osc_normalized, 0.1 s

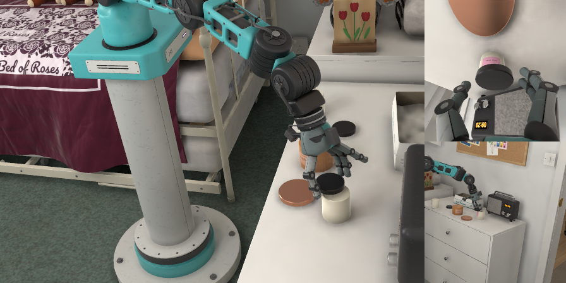R 658 -434 77, 33 -24 -91, 52 85 -4, 79, tips 0 -49 122, 19 46 123, 0 45 123, -19 85 110. Camera 802 -1330 825, -33 76 -56, 94 31 -14

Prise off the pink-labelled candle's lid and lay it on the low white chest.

[-0.009, 0.002, 0.000, 0.036, -0.001, -0.024, -0.48, 0.000, 0.007, 0.000, 0.000, 0.000, 0.000, 0.000, 0.000, 0.000, 0.000, 0.000, 0.000]
